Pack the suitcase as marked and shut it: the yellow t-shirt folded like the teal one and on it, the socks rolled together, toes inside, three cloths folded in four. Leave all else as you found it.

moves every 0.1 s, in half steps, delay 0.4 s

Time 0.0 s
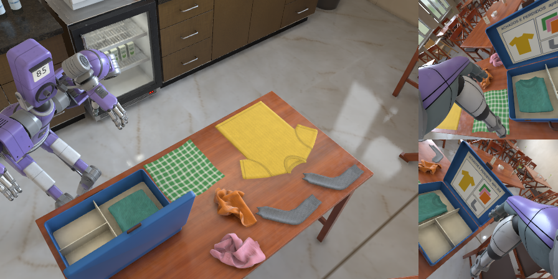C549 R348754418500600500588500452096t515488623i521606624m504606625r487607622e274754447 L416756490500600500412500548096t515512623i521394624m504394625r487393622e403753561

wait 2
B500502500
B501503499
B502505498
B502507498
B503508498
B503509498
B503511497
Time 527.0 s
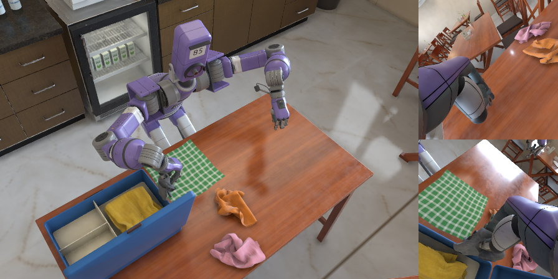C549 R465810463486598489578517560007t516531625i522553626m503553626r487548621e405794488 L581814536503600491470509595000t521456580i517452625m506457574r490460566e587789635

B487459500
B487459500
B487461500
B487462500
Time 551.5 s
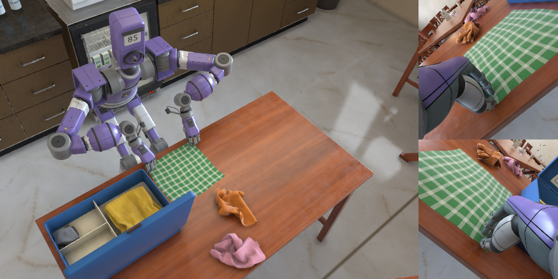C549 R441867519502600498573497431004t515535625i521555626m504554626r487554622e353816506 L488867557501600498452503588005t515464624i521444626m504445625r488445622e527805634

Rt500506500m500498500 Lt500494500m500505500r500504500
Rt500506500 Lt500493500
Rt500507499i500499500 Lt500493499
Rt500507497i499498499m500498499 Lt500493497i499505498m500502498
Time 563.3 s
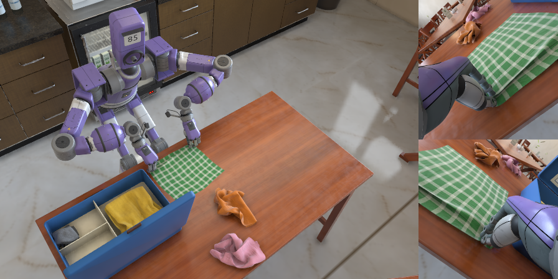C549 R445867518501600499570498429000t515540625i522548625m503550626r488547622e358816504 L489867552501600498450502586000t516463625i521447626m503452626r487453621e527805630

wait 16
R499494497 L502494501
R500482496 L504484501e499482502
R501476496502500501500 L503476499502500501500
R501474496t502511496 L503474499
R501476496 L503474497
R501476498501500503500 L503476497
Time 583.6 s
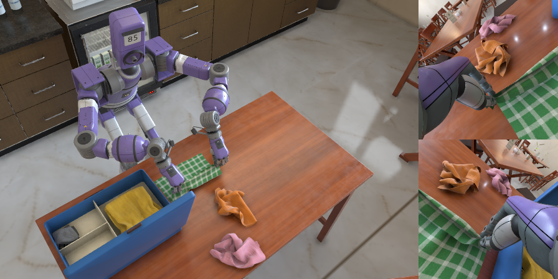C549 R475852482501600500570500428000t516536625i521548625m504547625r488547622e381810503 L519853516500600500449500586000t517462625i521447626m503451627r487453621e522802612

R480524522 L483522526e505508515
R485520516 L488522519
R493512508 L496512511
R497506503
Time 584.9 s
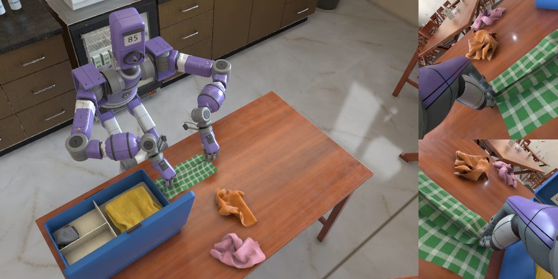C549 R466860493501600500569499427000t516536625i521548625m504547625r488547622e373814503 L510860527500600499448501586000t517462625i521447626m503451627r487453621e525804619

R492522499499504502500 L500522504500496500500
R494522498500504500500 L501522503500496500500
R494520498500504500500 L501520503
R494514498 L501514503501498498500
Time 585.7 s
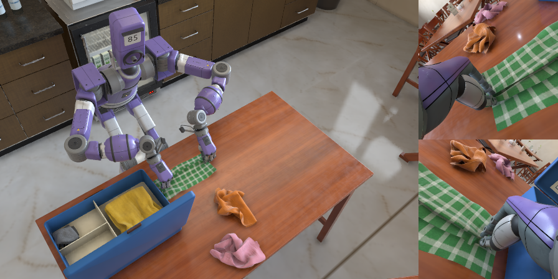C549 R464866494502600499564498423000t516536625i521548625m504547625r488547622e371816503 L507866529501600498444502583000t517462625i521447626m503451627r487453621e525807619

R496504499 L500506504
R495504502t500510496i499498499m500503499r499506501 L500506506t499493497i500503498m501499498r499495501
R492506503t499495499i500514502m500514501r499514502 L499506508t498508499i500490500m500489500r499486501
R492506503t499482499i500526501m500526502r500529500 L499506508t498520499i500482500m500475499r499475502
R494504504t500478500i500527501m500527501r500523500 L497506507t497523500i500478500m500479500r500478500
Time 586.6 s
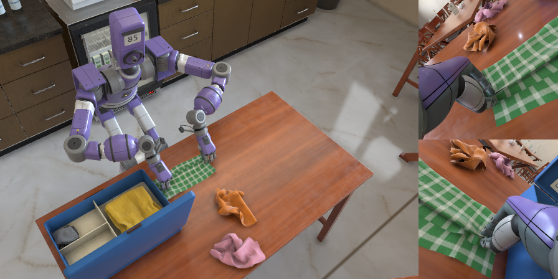C549 R462866495501600499564498423022t515527624i521562628m504565627r487567623e370817503 L507866530501600498444502583022t516472624i521435626m503435626r486435623e525808620

R496500505r500501500 L496500505
R496500505 L496500505i500501500
R496500505 L496500505
R496500505 L496500505
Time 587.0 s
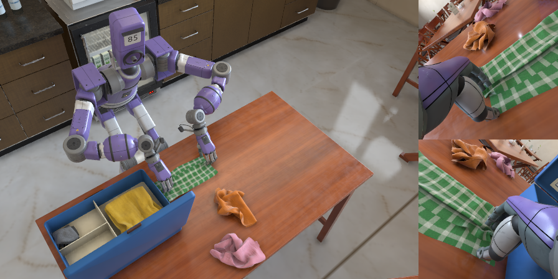C549 R461867496501600499564498423050t515515624i521579626m504580625r488578622e370817503 L506867532501600498444502583046t515484624i521422625m504424625r487423621e525808621

L498500506
R498500506 L498500506
R498500506 L496500505
R496500505 L496500505
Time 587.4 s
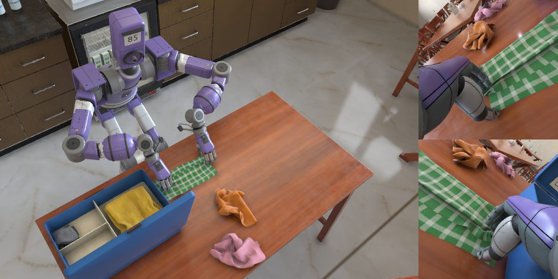C549 R461866497501600499564498423049t515515625i521579625m504579625r488579622e369817503 L505867532501600498444502583046t515484624i521422625m504423625r487422621e525808621

R496502505 L497500503
hold
R499500502
hold
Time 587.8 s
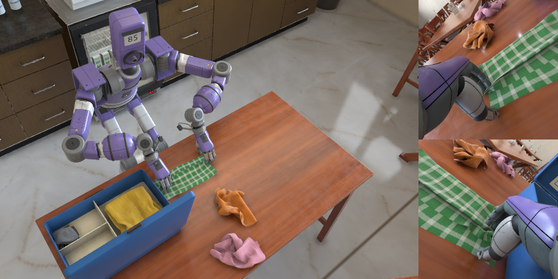C549 R460866498501600499564498423049t515515625i521579625m504579625r488579622e369817503 L505867534501600498444502583046t515484624i521423625m504423625r487422621e525808622

hold
L499500502
Rt501500500
hold
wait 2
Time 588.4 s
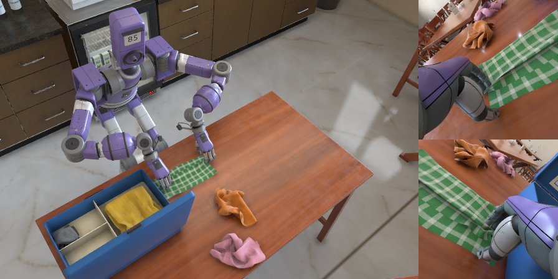C549 R459867499501600499564498423049t515515624i521579625m504579625r488579622e368817503 L504867534501600498444502583046t515484624i521423625m504423625r487422621e525808622

R500496500t500501500i500499500m500499500r500499500 L501496498t500499500r500501500
R500490500t500507500i500493500m500493500r500493500 L501490498t500495500i500506500m500506500r500506500
R503484499500498500500t500508500i500492500m500492500r500492500 L501484498i500510500m500510500r500510500e501482498
R507482499500494500500t500505500i500498500m500499500r500495500 L500482496t500495500i500504500m500504500r500505500e500484496
R511482500500492500500t500501500i500499500m500498500 L498482488500506500500t500496500i500504500m500504500r500505500
R517484500500490500500t500504500i500495500m500495500r500496500 L497482481500510500500t500496500i500503500m500502500
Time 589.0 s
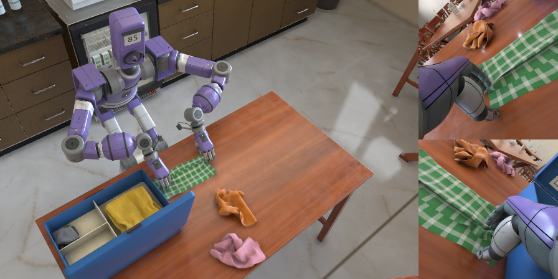C549 R459866499501600499564498423048t515515624i521578625m504579625r488579622e368817503 L504866534501600498444502583046t515484624i521423625m504423625r487422621e525808622

R525484502500488500500i500495500m500495500 L495484474500512500500t500496500i500503500
R530486501500488500500i500495500m500496500 L495486470500512500500t500498500i500501500m499500500r500504500
R526490500500490500500t500505499 L494490472500510500500t500493499i500503500m500502500r500505500
R521494502500492500500t499501500i500499500e518488499 L496492479500506500500t500499500i499500500m499500500r500499500
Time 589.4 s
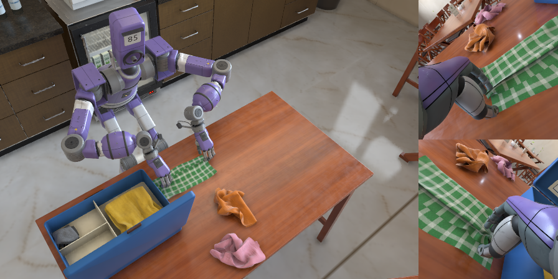C549 R461862499501600499567498426037t515522625i521573625m504573625r488572622e369815503 L504862532501600498446502584032t515478624i521430625m504430625r487431621e525805621

R511496500m500499500e509490499 L498496488500504500500t500495499i500503500m500502500
R504498501 Lt500502500i500499500m500499500
hold
Lm500499500
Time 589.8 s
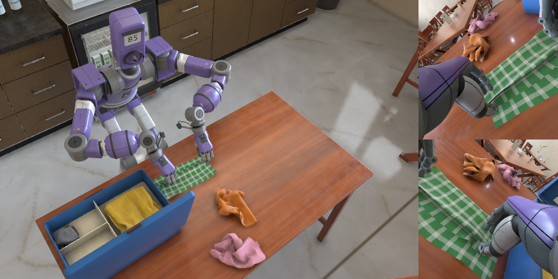C549 R467860499501600499573498432026t516527624i521567625m504568625r488568622e374813503 L503860526501600499453502588025t515473624i521433625m504433625r487436621e524804617

R500502500 L500502500
R499510497502498501500 L504510495500494500500
R499518497502494501500 L507518492502488501500
R499524497502490501500 L509524493501484503500
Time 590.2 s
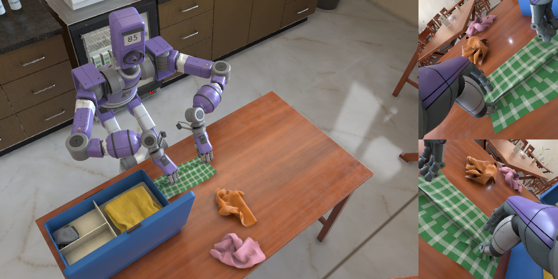C549 R468859499501600499574498432026t515526625i521567625m504567625r488568622e374813503 L503859526501600499454502589025t515473624i521433625m504433625r487432621e524804616

R499524497501490503500 L509524493501484503500
R499522497 L504522495502490501500
R501518498500498500500 L501518498
R500512500 L500510500
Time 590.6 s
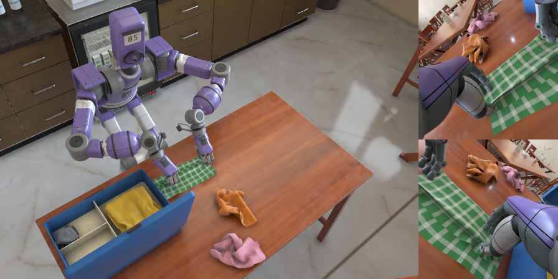C549 R468861499501600500575499434026t515526625i521567625m504567625r488568622e374814503 L503861525501600499450501587026t515474624i521433625m504432625r487432621e523805615

L500504500
R500502500
L500502500
hold
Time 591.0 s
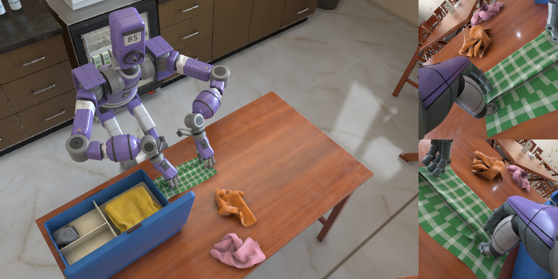C549 R468866498500600500578500438026t515526625i521567625m504567625r488568622e373816503 L505866524500600500444500583026t515474624i521433625m504432625r487432621e523808613

Rt501500500
Rt501498500i500502500m500502500r500503500 Lt500504500i500496500m500496500r500496500
R497502503t501491500i500508500m500508500r500508500 L499500504t500509500i500490500m500489500r500491500
R493502506t501483499i500513500m500514500r500511500 L495500507t500515500i500484500m500482500r500488500
R493502506t501478499i500515500m500517500r500512500 L495502507t500515501i500482500m500479500r500487500
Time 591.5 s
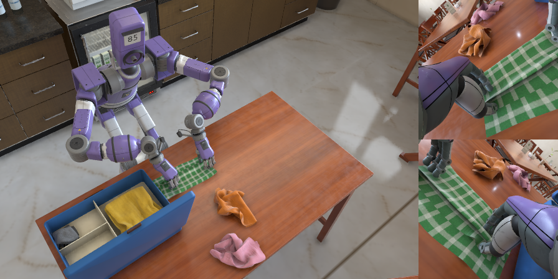C549 R468867498500600500578500438026t515526625i521567625m504567625r488568622e373816503 L505867524500600500444500583026t515474624i521433625m504432625r487432621e523808613

R494502504t500480498i500511500m500515499r500511500 L496502505i500490500m500489500r500490500
R495502502t500490500i500507500m500511500 L498502506m500494500e500494500
R497502503t499502501m500507500 L498502506t500503500i500501500
R497500503t499506501i500497500m500499500r500497500 L496502505t500503499m501500500
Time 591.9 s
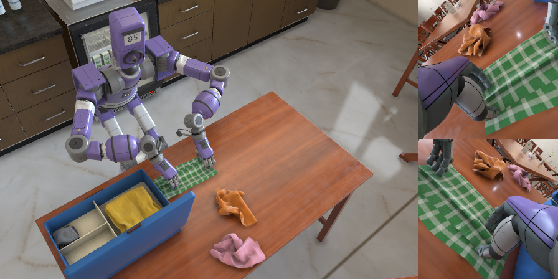C549 R467867499500600500578500438046t516516624i521576625m504576625r488577622e372816503 L504867525500600500444500583049t515484624i521421625m504419625r487422621e523808613

R494500504t500511501i500494500m500495500r500493500 L496502505m500501500
R494500504t500503500i500499500m500496500r500501500 L498502506
R496500505t500503500i500498500m500499500r500499500 L497500507t500502500m500502501
R497502503t500507499i500496499m500498500r500497500 L495500507t500500501m500503501
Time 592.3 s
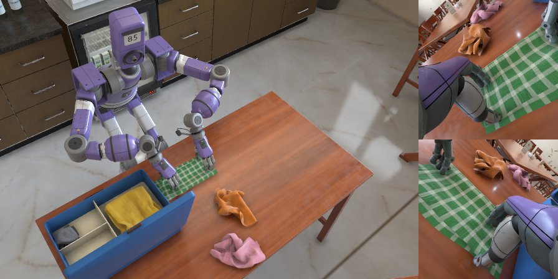C549 R466867500500600500578500438067t515506624i521585625m504589625r488585622e371816503 L503867526500600500444500583063t515491625i521414625m504411625r487414621e523807614

R497502503t500506500i500495500 Lt500499500m500503501
Rt500504500r500495500 L497502501m500503500
Rt500501500i500497500m500497500r500496500 L499502502t500499500i500501500m500501500r500502500
Rr500496500 L499502502t500494500i500505500m500502500r500506500
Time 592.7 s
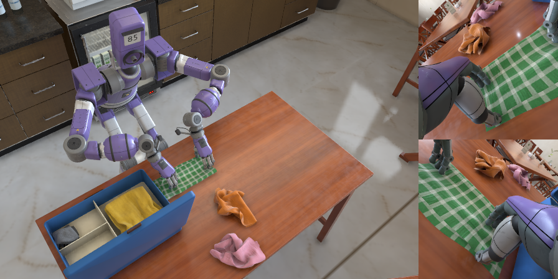C549 R465867501500600500578500438059t515510624i521582625m504585625r488583622e370816503 L502867527500600500444500583065t515493624i521415625m504412625r487414621e523807615

Lt500493500m500502500
Rm500498500r500498500 Lt500495500r500505500
Li500502500m500503500r500504500
Li500502500m500504500r500504500
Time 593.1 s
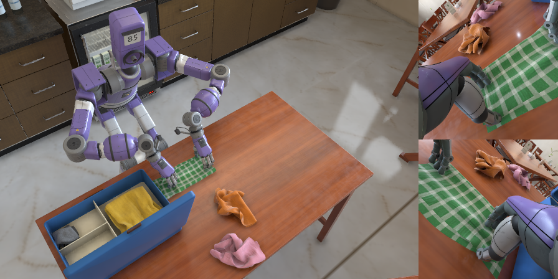C549 R464867501500600500578500438049t515516624i521577625m504582625r488576622e370817503 L502867527500600500444500583061t515491624i521416625m504414625r487416621e523807615

Rr500499500
Lr500502500
Lr500502500
Rt500499500 Lr500501500
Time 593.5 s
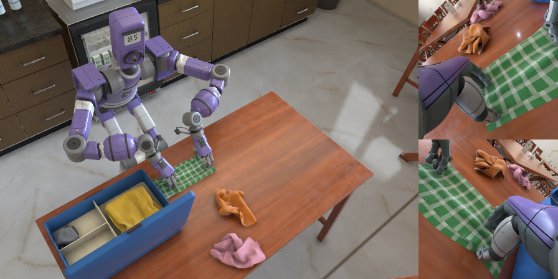C549 R464867501500600500578500438048t515516624i521576625m504581625r488574622e370817503 L502867528500600500444500583053t515486624i521420625m504416625r487422621e523808615

R497500501t500497500i500503500m500502500r500505500 L499500504t500503500i500497500m500499500r500496500
R497500503t500493500i500508500m500504500r500511500 L498500506t500507500i500493500m500496500r500489500
R497500503t500493500i500509500m500505500r500512500 L498500506t500508500i500491500m500494500r500487500
R495498502t500494500i500507500m500505500r500509500 L499500504m500494500
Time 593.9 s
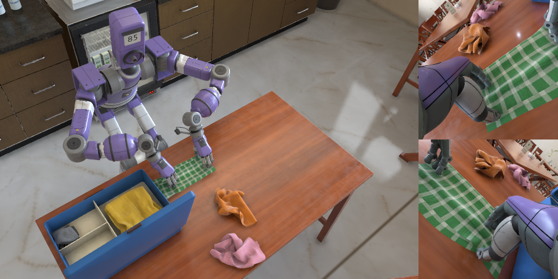C549 R464867501500600500578500438048t515516624i521576625m504581625r488573622e370817503 L502867528500600500444500583052t515486624i521421625m504418625r487425621e523808615

L499500504
R497500501 L499500504m500497500
Rm500500501
hold
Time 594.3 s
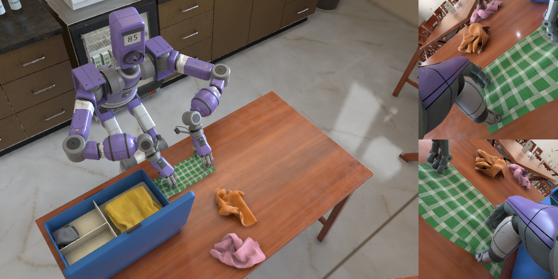C549 R463867502500600500578500438062t515509624i521585625m504585625r488585622e369817503 L501867529500600500444500583066t515493624i521413625m504413625r487412622e524808616

hold
Lm500501500
hold
Lm500502500
hold
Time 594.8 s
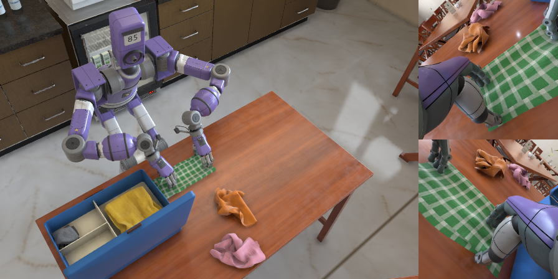C549 R463866502500600500578500438065t515507624i521586625m504587626r488586622e369817503 L501867529500600500444500583068t515495624i521412625m504411625r487411621e524808616

Rm500499499
R500500500 L499498502
R500496500 L499496502
R500490500 L500492500
R498484499500498500500 L500486500
R500480500500492500500 L502480501500504500500
R504474500500482500500 L509472506500510500500
R510470502500472500500e497478497 L514466512500516500500
R514466502500470500500e500476496 L522460520500518500500e510474541
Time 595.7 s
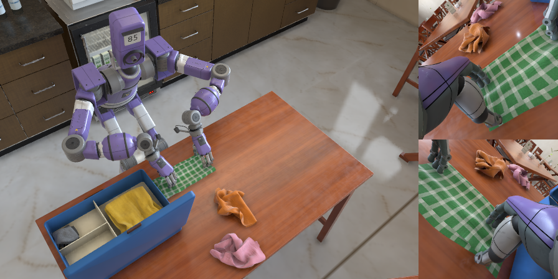C549 R463865502500600500578500438064t515507624i521586625m504586625r488586622e369816503 L501865529500600500444500583068t515495624i521412625m504412625r487411621e524807616

R516464502500470500500e505480498 L527458524500518500500
R521466502501468498500e507484499 L531456525500518500500
R521472502500468500500 L531458525500518500500
R520476504500470500500 L531462525500518500500
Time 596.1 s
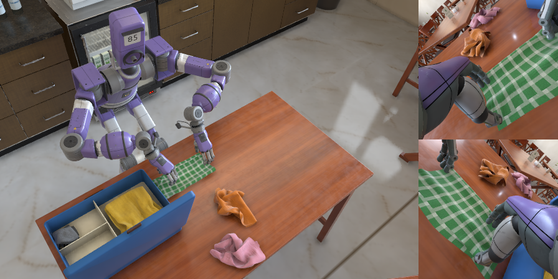C549 R464860502500600500586500448064t515507624i521586625m504586625r488586622e368813503 L503860531500600500450500586068t515495624i521412625m504412625r487411621e525805620

R519480506500470500500 L530466523498516499500
R518486503500470500500 L529470520497516501500
R517490505500470500500 L527472519496516500500
R517492505500470500500 L526472521494516498500
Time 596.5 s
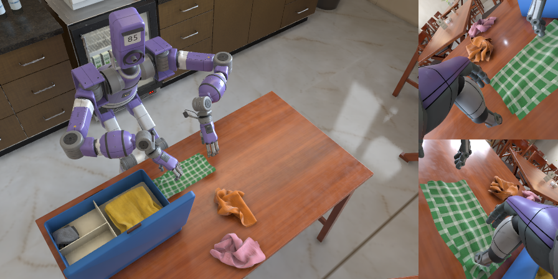C549 R469852503500600500596500473064t515507624i521586625m504586625r488586622e371809502 L510849537500600500464500593068t515495624i521412625m504412625r487411621e527799633

R517492505500470500500 L528474522496516499500
R519492507500470500500 L527478519496516500500
R519494507500468500500 L526478521496516500500
R520496508500470500500 L528480522496516499500
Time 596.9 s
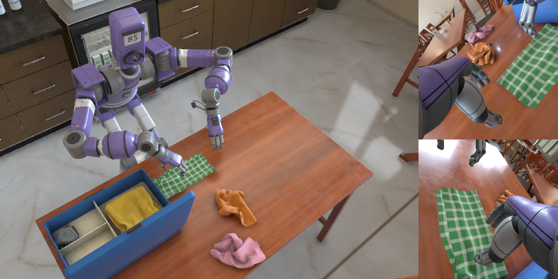C549 R473849504500600500600500496064t515507624i521586625m504586625r488586622e375809502 L516843541500600497476503597068t515495624i521412625m504412625r487411621e527798641

R519498507500472500500 L525482519496514499500
R513498505500478500500e523496503 L520488515496512500500
R509498504500486500500 L513492510497508501500
R506500502500494500500
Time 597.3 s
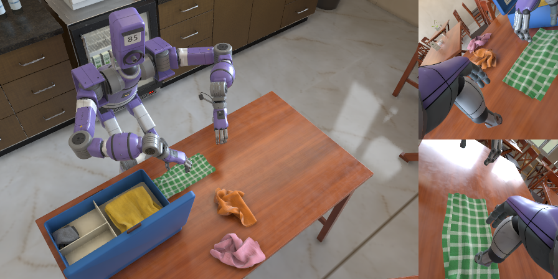C549 R476848505500600500599500516064t515507624i521586625m504586625r488586622e379809503 L521838545500600494487506599068t515495624i521412625m504412625r487411621e527798647

hold
R499500497 L500500500
hold
R502504501500498500500t500502500i500498500r500498500
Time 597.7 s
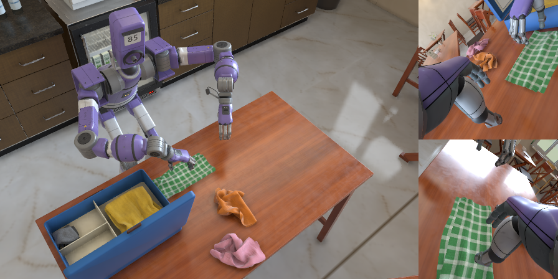C549 R480847506500600500594500533064t515507624i521586625m504586625r488586622e385809503 L526835549500600491496509600068t515495624i521412625m504412625r487411621e526799651

R507518505500490500500t500507500i500496500m500499500
R509532510501482498500t500501500i500499500m500500501
R511540511501476498500t500505500i500497500m500498500
R513544512501474498500t500499500i500500501m500498500
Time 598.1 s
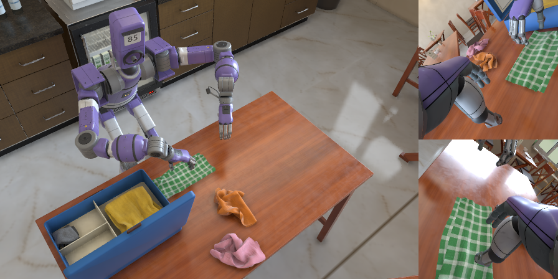C549 R480847506500600500594500533064t515507624i521586625m504586625r488586622e385809503 L526835549500600491496509600068t515495624i521412625m504412625r487411621e526799651

R511544511501474498500m500498500
R507542509501478498500i500501500
R504540506500484500500
R501532503500490500500
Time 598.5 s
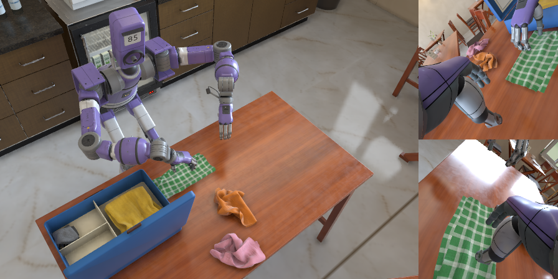C549 R482855508501600500588499547058t515511624i521583625m504585625r488584622e390815505 L526835549500600491496509600068t515495624i521412625m504412625r487411621e526799651

R502526501500494500500
R500516500
R500510500
R500506500
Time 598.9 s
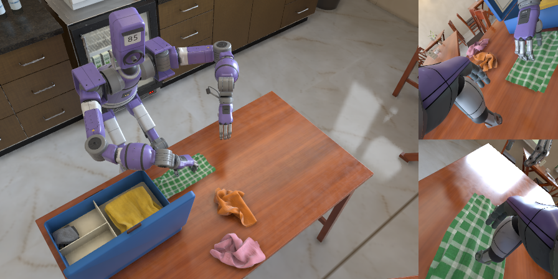C549 R483864510501600501580498559058t515510624i521583625m504583625r488584622e393820507 L526835549500600491496509600068t515495624i521412625m504412625r487411621e526799651

hold
hold
Rt500505500i500495500m500496500r500496500
Rt500506500m500495500r500495500
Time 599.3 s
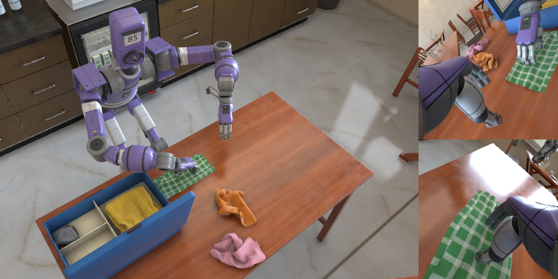C549 R483867510502600501579498561058t515510624i521583625m504583625r488584622e393821507 L526835549500600491496509600068t515495624i521412625m504412625r487411621e526799651

Ri500495500m500495500
Ri500495500m500495500r500495500
Rt500505500i500495500m500495500r500495500
Ri500495500m500495500r500494500
Rt500505500i500495500m500495500r500494500
